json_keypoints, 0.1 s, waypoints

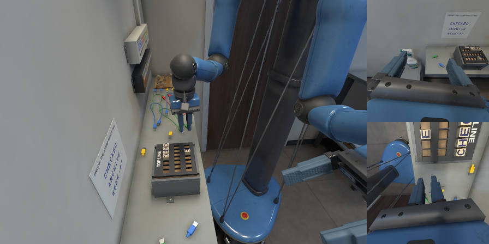R 403 27 138, 1 2 -100, 97 -23 1, 18. L 402 455 293, 84 -33 -42, -43 -89 -16, 94. Base. Camera 620 515 552, -32 -74 -59, -91 42 -3
{"right": {"points": [401.7, 25.4, 258.0, 384.6, 31.6, 137.9, 421.8, 23.0, 138.2]}, "left": {"points": [300.4, 494.1, 343.2, 377.5, 403.8, 283.6, 426.2, 505.3, 301.7]}, "base": [0.0, 0.0, 0.000]}

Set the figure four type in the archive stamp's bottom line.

{"right": {"points": [378.8, -72.5, 244.3, 361.3, -71.6, 124.0, 399.5, -72.6, 124.5]}, "left": {"points": [301.0, 494.9, 343.4, 377.4, 404.7, 283.0, 426.6, 505.8, 301.5]}, "base": [0.2, 0.4, 0.000]}
